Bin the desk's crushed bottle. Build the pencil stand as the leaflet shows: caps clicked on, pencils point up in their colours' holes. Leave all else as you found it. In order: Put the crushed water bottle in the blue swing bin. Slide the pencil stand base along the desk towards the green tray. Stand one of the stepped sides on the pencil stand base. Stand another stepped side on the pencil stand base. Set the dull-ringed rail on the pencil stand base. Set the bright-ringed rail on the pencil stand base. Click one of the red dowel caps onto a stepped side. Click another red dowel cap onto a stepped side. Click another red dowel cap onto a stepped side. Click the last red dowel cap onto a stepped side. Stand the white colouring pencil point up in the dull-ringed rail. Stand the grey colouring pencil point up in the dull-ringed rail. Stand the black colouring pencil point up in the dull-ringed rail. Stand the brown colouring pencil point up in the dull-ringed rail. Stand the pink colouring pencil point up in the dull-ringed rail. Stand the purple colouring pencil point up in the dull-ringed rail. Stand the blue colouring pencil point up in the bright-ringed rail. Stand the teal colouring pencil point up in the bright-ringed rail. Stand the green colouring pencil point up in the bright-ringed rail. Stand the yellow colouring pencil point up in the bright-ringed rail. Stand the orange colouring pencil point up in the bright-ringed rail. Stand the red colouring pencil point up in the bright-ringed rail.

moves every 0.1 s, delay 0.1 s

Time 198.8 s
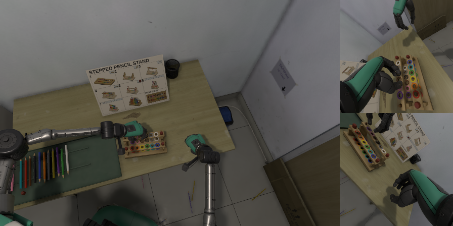C565 R531760327509599507450499586024t515527624i521566625m504566626r487567622l472569610e533721222 L462757338501600502410502455020t515471624i524436625m507435626r490460564l479461557e361685304

L439503473r500500502
L438505473499502500500
L439506473499503500500
L439508473
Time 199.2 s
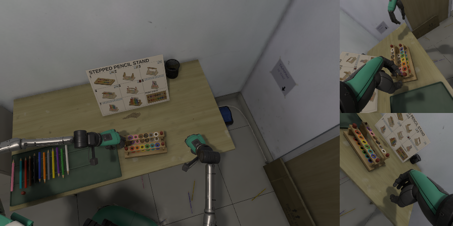C565 R531760327509599507450499587024t515527624i521566625m504566626r487567622l472569610e533721222 L437758327501600501409501458021t515471624i524435625m507435626r490460566l478461559e336684294

L440508473499503501500
L439509473
L439509474499502500500
L439509474499503500500
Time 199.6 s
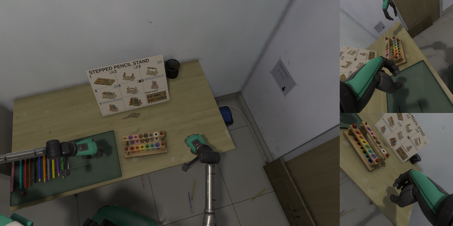C565 R531760327509599507450499587024t515527624i521566625m504566626r487567622l472569610e533721222 L408762315501600501408501462021t515471624i524435625m507435626r490460566l478461559e312684268

L439509474500503501500e476497436
L439510474500502501500e481498435
L439511474499502501500e488497437
L440511475499503500500e494497441
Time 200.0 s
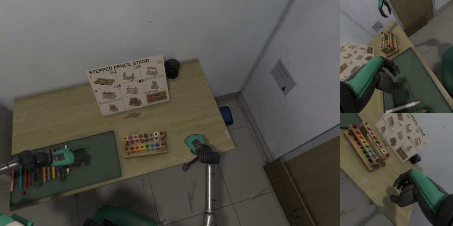C565 R531760327509599507450499587024t515527624i521566625m504566626r487567622l472569610e533721222 L383765305501600501406501465021t515471624i524435625m507435626r490460566l478461559e303683241

L439513474e499497444
L439515475500502501500e503499450
L440516475500503501500e506502457
L441516475e508506464
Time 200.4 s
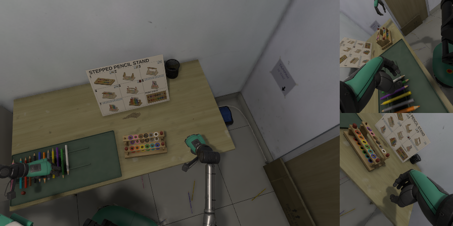C565 R531760327509599507450499587024t515527624i521566625m504566626r487567622l472569610e533721222 L357771294500600501405501468021t515471624i524435625m507435626r490460566l478461559e304683219

L441517475499502500500
L442518475499503500500
L444518476
L454515480500502501500e502499494
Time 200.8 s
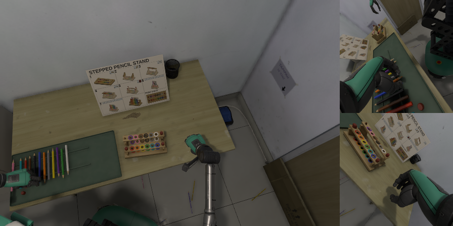C565 R531760327509599507450499587024t515527624i521566625m504566626r487567622l472569610e533721222 L333778284501600501404501471021t515471624i524435625m507435626r490460566l478461559e307686209

L467511486e499495502
L481507492
L489504496
L494502498
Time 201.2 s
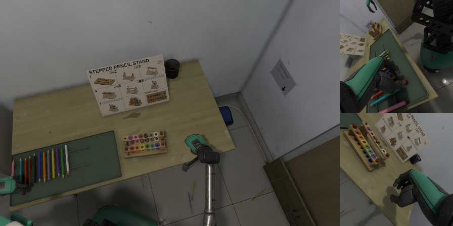C565 R531760327509599507450499587024t515527624i521566625m504566626r487567622l472569610e533721222 L320783279501600501404501472021t515471624i524435625m507435626r490460566l478461559e307685209

hold
hold
hold
L499511499499501501500
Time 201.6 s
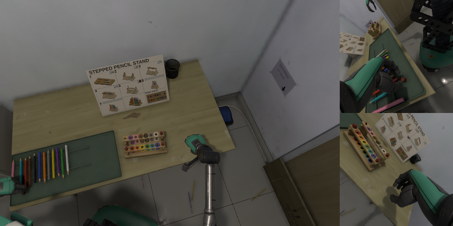C565 R531760327509599507450499587024t515527624i521566625m504566626r487567622l472569610e533721222 L319783278500600501404501472021t515471624i524435625m507435626r490460566l478461559e307685209

L499522499
L500523500
L500516500
L500508500
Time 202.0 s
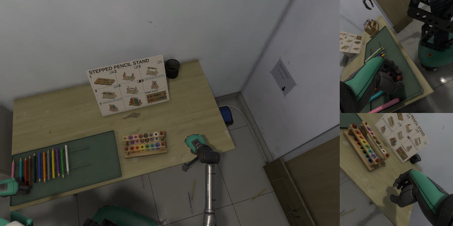C565 R531760327509599507450499587024t515527624i521566625m504566626r487567622l472569610e533721222 L319791278500600500404500473021t515471624i524435625m507435626r490460566l478461559e306689213

hold
hold
Lt500497500i500502500m500504500
Lt500495500i500504500m500506500
Li500505500
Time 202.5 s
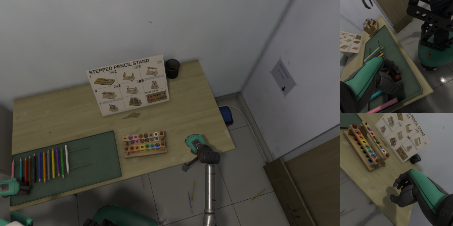C565 R531760327509599507450499587024t515527624i521566625m504566626r487567622l472569610e533721222 L319792278499600500404499473018t515470624i524436625m507437626r490460566l478461559e306689213

Lt500495500i500505500m500506500
Lt500498500i500505500m500506500
Li500501500m500502499
Lt500494498i499501499m499502498r500500499
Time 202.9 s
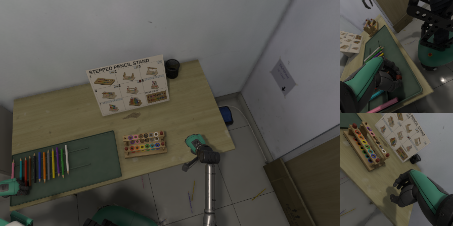C565 R531760327509599507450499587024t515527624i521566625m504566626r487567622l472569610e533721222 L319792278499600500404499473011t515468625i524441626m507443627r490460566l478461559e306689213

Lt501488496i499503498m499503497r500500497l501500497
Lt501487495i499505498m499505497
Lt501490497r500500497
Lt500491497i499506498m500506498r500500497l501499498
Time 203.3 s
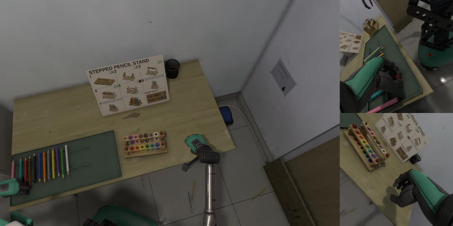C565 R531760327509599507450499587024t515527624i521566625m504566626r487567622l472569610e533721222 L319792278499600500404499473008t516464624i524440625m506442625r490460564l479461557e306689213

Ll501499498
Lr500500497l500500498
L501497500t500490497r500500497l500500498
L502484501
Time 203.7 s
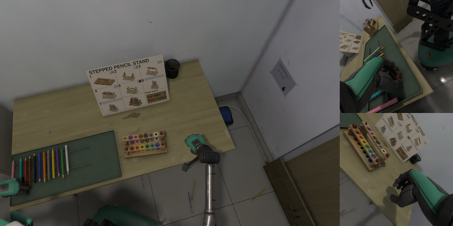C565 R531760327509599507450499587024t515527624i521566625m504566626r487567622l472569610e533721222 L319792278499600500404499473008t516465624i524440625m506443625r491460560l479460554e306689213

L505469503498500499500r500499497l500499498
L520462512492499498500
L538462523486498496500
L550468530483498495500r499499499l500499499
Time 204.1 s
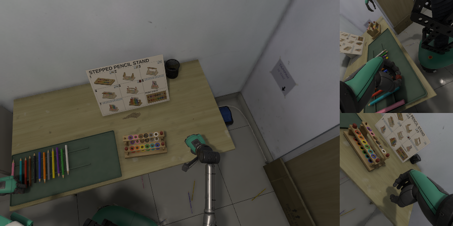C565 R531760326509599507450499587024t515527624i521566625m504566626r487567622l472569610e533721222 L325779281501600493404499472008t516465624i524440625m506443625r491459557l479459552e305682216

L553474532482497495500
L555478533484497496500
L557480532487497497500r500499499
L557483532491497498500
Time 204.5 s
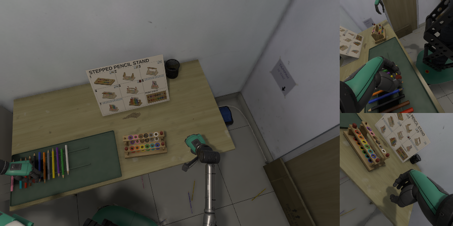C565 R531760327509599506450499587024t515527624i521566625m504566626r487567622l472569610e533721222 L345769292507596472405498470008t516465624i524440625m506443625r490458557l478459552e303681231

L557485532494496499500
L558487532497496500500
L559488532499497500500
L559488532501497501500
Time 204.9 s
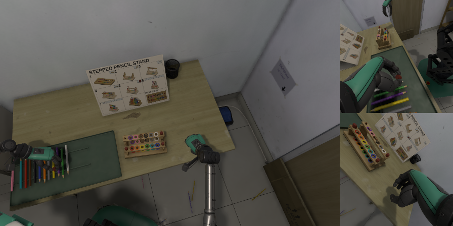C565 R531760327509599507450499587024t515527624i521566625m504566626r487567622l472569610e533721222 L370763305510592462406496466008t516465624i524440625m506443625r490458556l478458551e305682251

L559489532501496501500
L558489532501496501500
L558490532502497501500e529499547
L559492532504497502500e533497545
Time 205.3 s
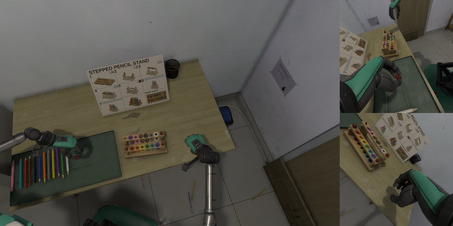C565 R531760327509599507450499587024t515527624i521566625m504566626r487567622l472569610e533721222 L395758318510592462408495462008t516465624i524440625m506443625r490458556l478458551e314684271

L559494532508497503500e536495542
L559498531512496504500t499490497r500499499e537495537
L559500531516496505500e542492535
L560502530519497506500e546489532
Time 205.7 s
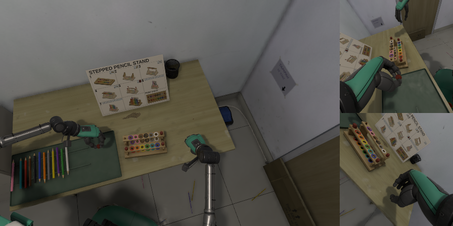C565 R531760327509599506450499587024t515527624i521566625m504566626r487567622l472569610e533721222 L424755332507596474410495457008t515465624i524441625m506443625r490457556l478458551e334682293

L557505529520497506500e550490529
L542511522517497504500e543494521
L525516514511498502500
L509515507506499501500
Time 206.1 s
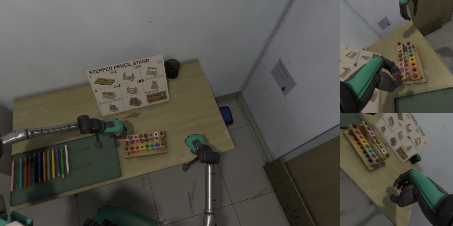C565 R532760327509599507450499587024t515527624i521566625m504566626r487567622l472569610e533721222 L445759343501600497412499453008t515465624i524441625m506442625r490457556l478458551e352679302

L500513503
L498506502
L499503500
L499501500
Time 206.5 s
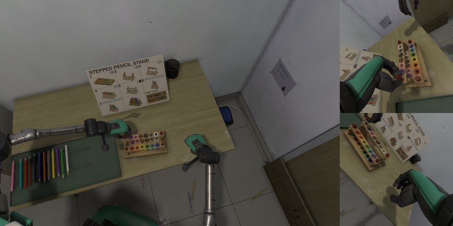C565 R531760327509599507450499587024t515527624i521566625m504566626r487567622l472569610e533721222 L446763344500600500412500452008t515465624i524441625m506442625r490457556l478458551e353681302

hold
hold
hold
hold
L500503499
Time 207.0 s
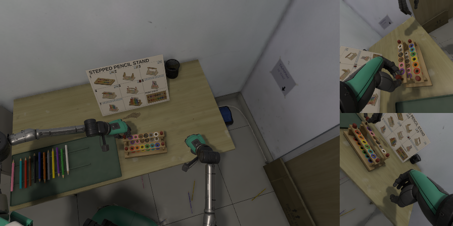C565 R531760327509599507450499587024t515527624i521566625m504566626r487567622l472569610e533721222 L446763344500600500412500452008t515465624i524441625m506442625r490457556l478458551e353681302

L499506499500500501500
L499508499
L499506500
L500504500
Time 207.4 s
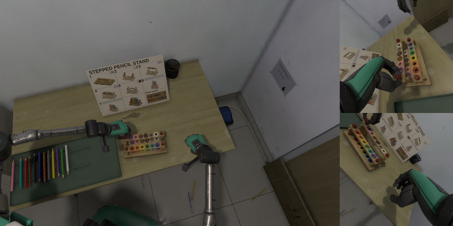C565 R531760327509599507450499587024t515527624i521566625m504566626r487567622l472569610e533721222 L446766344499600500412499452008t515465624i524441625m506442625r490457556l478458551e353682302

L500502500
hold
hold
hold
Lt500495499i499503500m500503499
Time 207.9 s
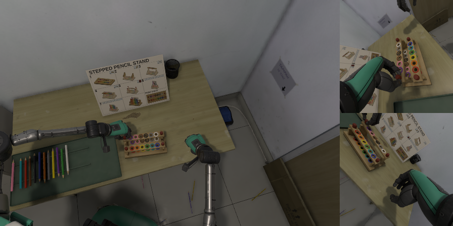C565 R531760327509599507450499587024t515527624i521566625m504566626r487567622l472569610e533721222 L446767344499600500412500452008t515465624i524441625m506442625r490457556l478458551e354682302

Lt499500500i500501500m500501500
Lt500501500i500499500m500499500
Lt500501500i500498500m500498500
Lt500501500i500497500m500497500
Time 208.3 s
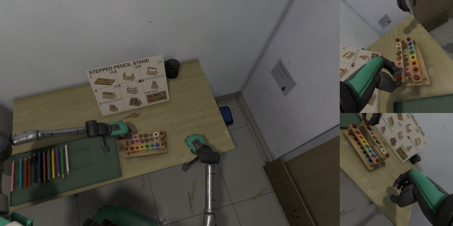C565 R531760327509599507450499587024t515527624i521566625m504566626r487567622l472569610e533721222 L446766344499600500412500452012t514467624i524439625m506441626r490457556l478458551e354682302

Lt500502500i500497500m500497500
Lt500503500i500497500m500497500
Li500498500m500496500r500501502l500501502
Lr500502506l500501503
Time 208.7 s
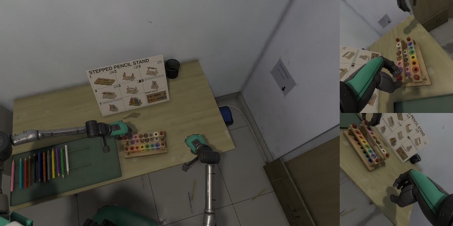C565 R531760327509599507450499587024t515527624i521566625m504566626r487567622l472569610e533721222 L446766344499600500412500452018t514470624i524436625m506437626r490457556l478459552e354682302

Lt501501500r500501504l501503504
L501496500t501501500r500503504l501501505
L504488502501500500500r500502504
L508487504501500499500l500500503
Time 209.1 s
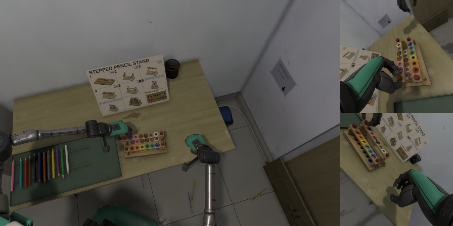C565 R531760327509599507450499587024t515527624i521566625m504566626r487567622l472569610e533721222 L446765344499600501412500452020t515471624i524436625m506435626r490460562l479461557e354682302

L512495506i500499500
L511505506r500500502l500500502
L506511503
L501514501r500499501e505504501
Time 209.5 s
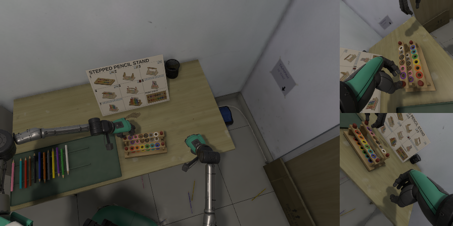C565 R531760327509599507450499587024t515527624i521566625m504566626r487567622l472569610e533721222 L451764346500600501412501452021t516471624i524435625m506435626r490461565l479461559e357682303

L498519499r500499501e504505501
L497522499
L497522500
L497516501500500500500
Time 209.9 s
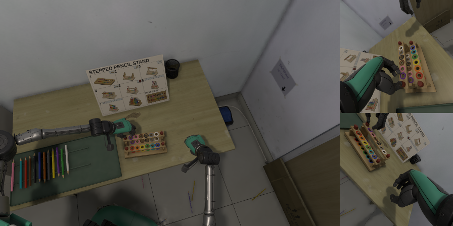C565 R531759326509599507450499586024t515527624i521566625m504566626r487567622l472569610e533721222 L451764346500600501412501452021t514471623i524435625m506435626r490460566l479461560e359682304

L497503500
L493498498t501500501
L487498494
L486502492t501501501
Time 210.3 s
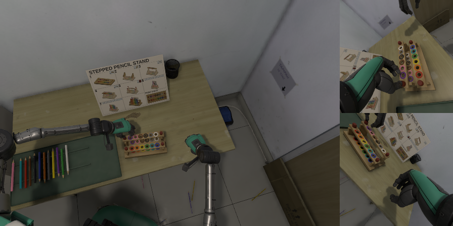C565 R532760327509599506450499587024t515527624i521566625m504566626r487567622l472569610e533721222 L448764345500600501412500452021t515471624i524435625m506435626r490460566l479461560e355682303

L491507494
L497510498
L500509500
L501505500t499500499
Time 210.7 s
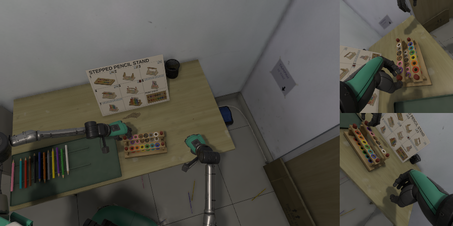C565 R531760326509599507450499587024t515527624i521566625m504566626r487567622l472569610e533721222 L446767344501600502412501452022t516471625i524435625m506435626r490460566l479461560e353683302

hold
hold
Lt500496500i500505500m500506499
L500500500
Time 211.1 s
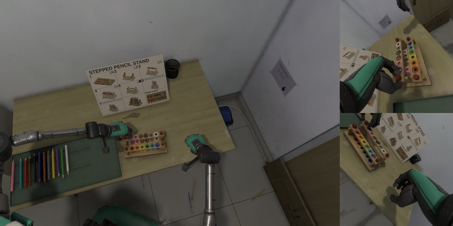C565 R531760327509599507450499587024t515527624i521566625m504566626r487567622l472569610e533721222 L446768344501600502412501452020t515471624i524436625m506436626r490460566l479461560e353683302

Li500505500
Lt500496500i500505500m500505500
Lt500496500i500505500
Lt500501500i500505500m500499500
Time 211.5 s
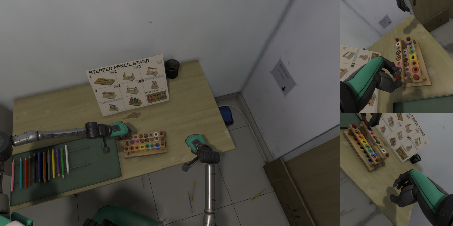C565 R531760327509599507450499587024t515527624i521566625m504566626r487567622l472569610e533721222 L446768344501600502412501452011t515468624i524441626m506442625r490460566l479461560e353683302

Lt500497499i499501499m500501499
Lt501492497i499502498m500503498r500500498l500500498
Lt501490497r500500497
Li499503499l501500497
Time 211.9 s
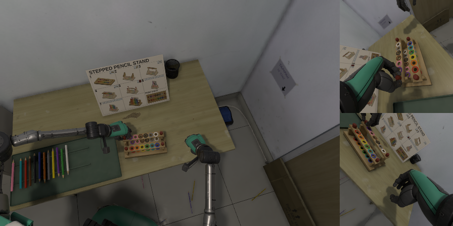C565 R531760327509599507450499587024t515527624i521566625m504566626r487567622l472569610e533721222 L446768344501600502412501452010t515466624i524442625m506442625r490460564l478461558e353683302

L500499500t501493498r500500497
L500498500m500504498r500500497l501499498
L500497500l500500498
L500497500r500500497l500500498
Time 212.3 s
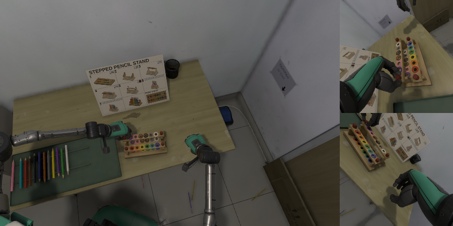C565 R531760327509599507450499587024t515527624i521566625m504566626r487567622l472569610e533721222 L446768344501600502412501452009t515466624i523442625m506442625r491460561l479460556e353683302

L500497500
Lr500499497l500499498
hold
hold
